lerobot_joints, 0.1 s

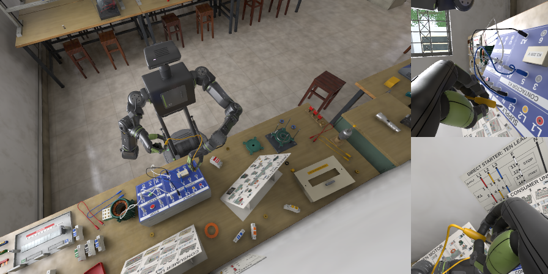R joints 55 30 -2 127 54 -92 92, 483 -157 1261, 38 87 -32, 92 -39 4, 0, tips 17 36 106, 19 56 107, 6 45 63, -10 43 56, -22 42 50. L joints 72 17 -57 80 97 -62 -91, 558 -78 1049, 56 -45 -69, 59 80 -5, 1, tips 13 -39 123, 22 -58 127, 4 -53 124, -13 -49 122, -28 -51 109. Torso joints 412. Base. Camera 942 -153 2018, -47 19 -86, 44 90 -4
{"right_j1.pos": 55.1, "right_j2.pos": 30.3, "right_j3.pos": -2.2, "right_j4.pos": 126.8, "right_j5.pos": 53.9, "right_j6.pos": -91.6, "right_j7.pos": 92.2, "right_grip.pos": 0, "right_thumb_x.pos": 17.3, "right_thumb_y.pos": 35.9, "right_thumb_z.pos": 105.8, "right_index_x.pos": 18.7, "right_index_y.pos": 56.0, "right_index_z.pos": 107.2, "right_middle_x.pos": 6.5, "right_middle_y.pos": 45.2, "right_middle_z.pos": 62.6, "right_ring_x.pos": -10.0, "right_ring_y.pos": 43.0, "right_ring_z.pos": 55.6, "right_little_x.pos": -21.9, "right_little_y.pos": 41.8, "right_little_z.pos": 50.5, "left_j1.pos": 72.3, "left_j2.pos": 17.1, "left_j3.pos": -57.1, "left_j4.pos": 79.6, "left_j5.pos": 96.6, "left_j6.pos": -61.8, "left_j7.pos": -90.5, "left_grip.pos": 1, "left_thumb_x.pos": 13.2, "left_thumb_y.pos": -39.3, "left_thumb_z.pos": 123.5, "left_index_x.pos": 22.3, "left_index_y.pos": -57.9, "left_index_z.pos": 126.8, "left_middle_x.pos": 4.3, "left_middle_y.pos": -52.5, "left_middle_z.pos": 124.4, "left_ring_x.pos": -12.5, "left_ring_y.pos": -48.8, "left_ring_z.pos": 121.8, "left_little_x.pos": -27.8, "left_little_y.pos": -50.9, "left_little_z.pos": 109.1, "t1.pos": 412.1, "forward.pos": 0.0, "left.pos": 0.0, "turn_left.pos": 0.0}

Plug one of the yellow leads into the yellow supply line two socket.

{"right_j1.pos": 41.2, "right_j2.pos": 34.0, "right_j3.pos": 7.3, "right_j4.pos": 127.7, "right_j5.pos": 63.4, "right_j6.pos": -86.0, "right_j7.pos": 80.4, "right_grip.pos": 0, "right_thumb_x.pos": 18.5, "right_thumb_y.pos": 45.8, "right_thumb_z.pos": 100.9, "right_index_x.pos": 20.8, "right_index_y.pos": 47.0, "right_index_z.pos": 102.2, "right_middle_x.pos": 6.5, "right_middle_y.pos": 44.8, "right_middle_z.pos": 63.0, "right_ring_x.pos": -10.3, "right_ring_y.pos": 42.4, "right_ring_z.pos": 55.7, "right_little_x.pos": -21.4, "right_little_y.pos": 41.4, "right_little_z.pos": 50.8, "left_j1.pos": 70.6, "left_j2.pos": 14.2, "left_j3.pos": -57.0, "left_j4.pos": 76.4, "left_j5.pos": 95.7, "left_j6.pos": -59.3, "left_j7.pos": -94.5, "left_grip.pos": 0, "left_thumb_x.pos": 16.3, "left_thumb_y.pos": -52.0, "left_thumb_z.pos": 119.1, "left_index_x.pos": 20.6, "left_index_y.pos": -45.4, "left_index_z.pos": 122.5, "left_middle_x.pos": 4.5, "left_middle_y.pos": -50.5, "left_middle_z.pos": 123.2, "left_ring_x.pos": -12.5, "left_ring_y.pos": -49.6, "left_ring_z.pos": 121.7, "left_little_x.pos": -27.8, "left_little_y.pos": -51.7, "left_little_z.pos": 109.1, "t1.pos": 412.1, "forward.pos": 0.0, "left.pos": 0.0, "turn_left.pos": 0.0}
